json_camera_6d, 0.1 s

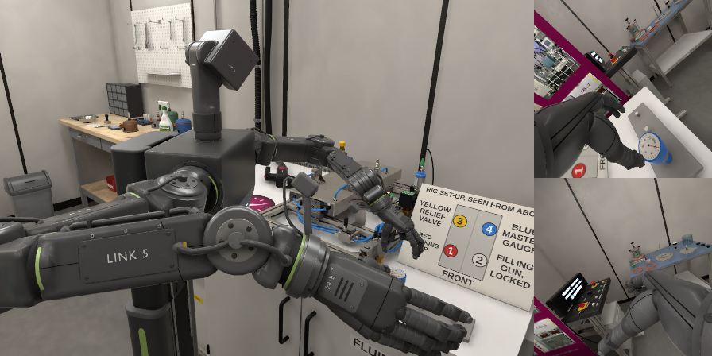R 163 125 392, 79 26 55, 48 29 -83, 81, tips 13 -10 103, 18 89 104, 3 90 105, -11 90 102, -24 88 86. L 347 191 946, 13 97 22, -74 -5 67, 69, tips 13 2 104, 20 -80 105, 5 -80 105, -8 -34 55, -18 -33 50. Base. Camera 650, 0 -94 -33
{"right": {"position": [0.163, 0.125, 0.392], "rotation": [0.373, -0.922, -0.103, 0.483, 0.288, -0.827], "gripper": 0.081, "thumb": [0.013, -0.010, 0.103], "index": [0.018, 0.089, 0.104], "middle": [0.003, 0.090, 0.105], "ring": [-0.011, 0.090, 0.102], "little": [-0.024, 0.088, 0.086]}, "left": {"position": [0.347, 0.191, 0.946], "rotation": [-0.655, 0.251, -0.713, -0.744, -0.050, 0.666], "gripper": 0.069, "thumb": [0.013, 0.002, 0.104], "index": [0.020, -0.080, 0.105], "middle": [0.005, -0.080, 0.105], "ring": [-0.008, -0.034, 0.055], "little": [-0.018, -0.033, 0.050]}, "base": [0.000, 0.000, 0.000]}

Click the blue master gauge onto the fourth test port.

{"right": {"position": [0.163, 0.124, 0.393], "rotation": [0.372, -0.923, -0.103, 0.483, 0.287, -0.827], "gripper": 0.081, "thumb": [0.013, -0.010, 0.103], "index": [0.018, 0.089, 0.104], "middle": [0.003, 0.090, 0.105], "ring": [-0.011, 0.090, 0.102], "little": [-0.024, 0.088, 0.086]}, "left": {"position": [0.345, 0.204, 0.948], "rotation": [-0.659, 0.247, -0.710, -0.741, -0.048, 0.670], "gripper": 0.069, "thumb": [0.013, 0.002, 0.104], "index": [0.020, -0.080, 0.105], "middle": [0.005, -0.080, 0.105], "ring": [-0.008, -0.034, 0.055], "little": [-0.018, -0.033, 0.050]}, "base": [0.000, 0.000, 0.000]}
